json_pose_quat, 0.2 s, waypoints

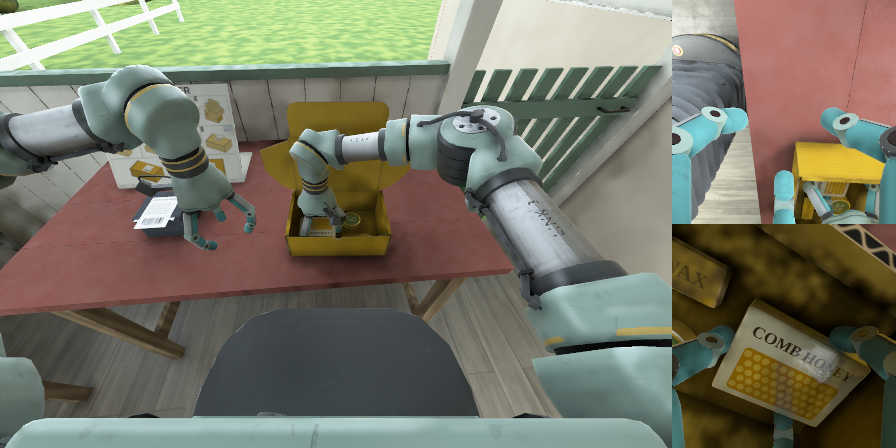R 515 47 20, 0 0 -100, 0 100 0, 84, tips 0 -51 147, 43 24 147, -43 24 147. L 404 226 151, 0 -2 -100, 82 57 -1, 67, tips 0 42 147, 36 -21 147, -36 -21 147. Base. Head 0 49. Camera 101 1 513, 66 0 -75, 0 -100 0
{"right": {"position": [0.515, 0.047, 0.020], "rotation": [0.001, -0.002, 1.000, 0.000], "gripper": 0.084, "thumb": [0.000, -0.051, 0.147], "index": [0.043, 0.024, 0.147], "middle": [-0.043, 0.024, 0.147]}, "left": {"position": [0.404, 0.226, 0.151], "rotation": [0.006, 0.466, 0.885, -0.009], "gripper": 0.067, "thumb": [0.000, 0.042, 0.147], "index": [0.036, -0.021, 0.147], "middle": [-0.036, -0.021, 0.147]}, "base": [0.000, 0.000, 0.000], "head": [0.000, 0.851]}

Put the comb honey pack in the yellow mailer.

{"right": {"gripper": 0.086, "thumb": [0.000, -0.053, 0.147], "index": [0.044, 0.025, 0.147], "middle": [-0.044, 0.025, 0.147]}, "left": {"position": [0.454, 0.206, 0.191], "rotation": [0.074, 0.456, 0.877, -0.130], "gripper": 0.079, "thumb": [0.000, 0.048, 0.147], "index": [0.041, -0.024, 0.147], "middle": [-0.042, -0.024, 0.147]}, "base": [0.000, 0.001, -0.001], "head": [0.000, 0.834]}
